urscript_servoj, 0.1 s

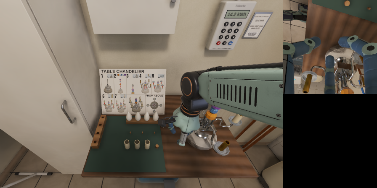R joints -11 -10 122 -3 59 27, 310 57 200, 0 -1 -100, 97 -26 0, 37, tips 0 -27 146, 23 13 147, -23 14 147. Torso joints 220. Base. Head 0 41. Camera 59 210 636, 75 0 -66, 0 -100 0
servoj([-0.1927, -0.1777, 2.1224, -0.0461, 1.0247, 0.4735])
rq_move(188)
set_thumb([0.000, -0.027, 0.146])
set_index([0.023, 0.013, 0.147])
set_middle([-0.023, 0.014, 0.147])
set_torso([0.220])
set_base([0.000, 0.000, 0.0000])
set_head([-0.0003, 0.7163])

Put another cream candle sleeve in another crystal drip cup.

servoj([-0.3077, -0.0906, 2.1232, -0.0602, 0.9379, 0.5986])
rq_move(189)
set_thumb([0.000, -0.027, 0.147])
